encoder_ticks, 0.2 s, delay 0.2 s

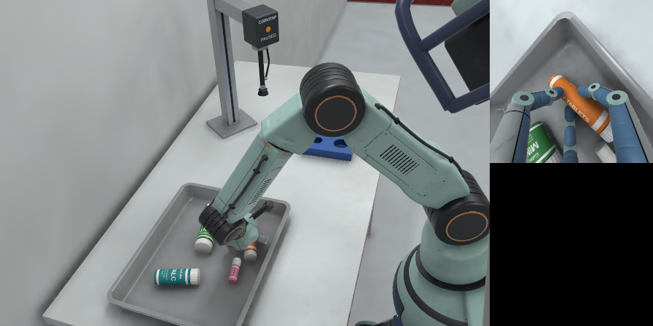R joints -14 29 109 -47 57 -53, 422 -43 32, -4 -61 -79, -22 78 -59, 28, tips 0 -22 145, 21 8 145, -20 8 144. Torso joints 235. Camera 176 775 950, 22 -75 -63, -97 -21 -8
1894,2373,3291,1510,2694,1446,28,0,-22,145,21,8,145,-20,8,144,235

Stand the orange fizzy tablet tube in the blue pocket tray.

1894,2351,3291,1521,2710,1427,10,0,-16,142,10,5,140,-10,6,140,235
